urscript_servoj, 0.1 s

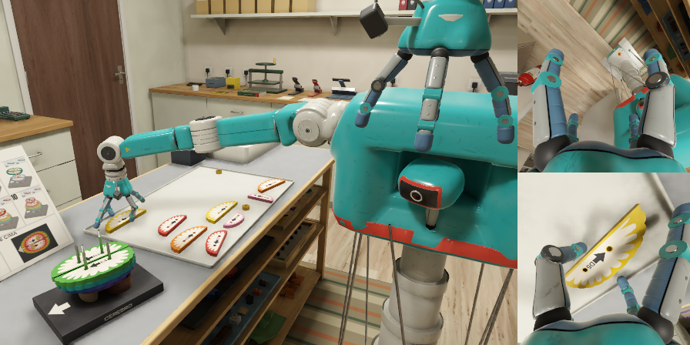R joints -8 77 10 31 -97 80 -154, 133 -846 23, -1 -1 -100, 3 -100 1, 65, tips 0 -39 123, 96 0 108, 0 39 123, -96 0 108. L joints 123 19 -62 55 -68 114 -20, 418 -18 457, 0 0 -100, 0 -100 0, 126, tips 0 73 123, 73 0 123, 0 -73 123, -73 0 123. Torso joints 415. Base. Camera 865 -6 550, -84 -42 -35, -45 89 1
servoj([-0.1390, 1.3442, 0.1760, 0.5462, -1.6949, 1.3905, -2.6938]) # right
rq_move(124) # right
set_thumb([0.000, -0.039, 0.123]) # right
set_index([0.096, 0.000, 0.108]) # right
set_middle([0.000, 0.039, 0.123]) # right
set_ring([-0.096, 0.000, 0.108]) # right
servoj([2.1530, 0.3400, -1.0887, 0.9605, -1.1938, 1.9875, -0.3442]) # left
rq_move(0) # left
set_thumb([0.000, 0.073, 0.123]) # left
set_index([0.073, 0.000, 0.123]) # left
set_middle([0.000, -0.073, 0.123]) # left
set_ring([-0.073, 0.000, 0.123]) # left
set_torso([0.415])
set_base([0.000, 0.000, 0.0000])

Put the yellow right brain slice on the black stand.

servoj([-0.1192, 1.3338, 0.1618, 0.5267, -1.7032, 1.3788, -2.7043]) # right
set_index([0.096, 0.000, 0.109]) # right
servoj([2.1530, 0.3393, -1.0891, 0.9588, -1.1939, 1.9879, -0.3451]) # left
set_base([0.000, 0.000, -0.0001])
